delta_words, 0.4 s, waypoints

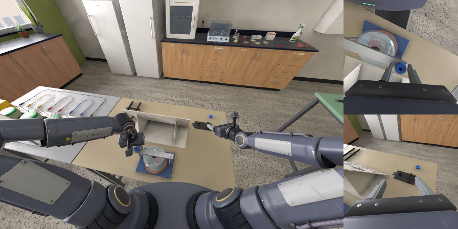R 263 545 410, -20 58 79, 97 0 25, 80. L -189 582 275, 0 100 1, -99 0 -14, 38. Base. Head 1 48. Camera 744, 0 74 67, 100 0 0

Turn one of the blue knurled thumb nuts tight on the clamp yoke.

R right 0 tipaway 0 L right 0 ccw 50 B500500500
